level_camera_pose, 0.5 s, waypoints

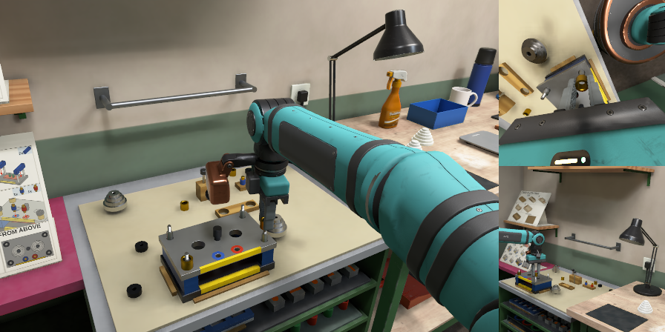R 54 465 660, 0 100 0, 25 0 -97, 21. Camera 601, 2 45 89, 100 -4 0
R513616415500600500525500403021

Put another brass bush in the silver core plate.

R513620415500600500525500403000
